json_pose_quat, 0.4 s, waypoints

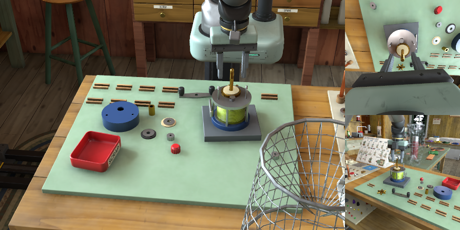R 577 56 173, 1 0 -100, 14 -99 0, 48. Base. Camera 1685 81 855, -79 -13 -59, -14 99 -3
{"arm": {"position": [0.577, 0.056, 0.173], "rotation": [0.001, -0.997, -0.073, -0.004], "gripper": 0.048}, "base": [0.000, 0.000, 0.000]}

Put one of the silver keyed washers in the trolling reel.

{"arm": {"position": [0.585, 0.032, 0.216], "rotation": [-0.002, -0.999, -0.052, -0.003]}}
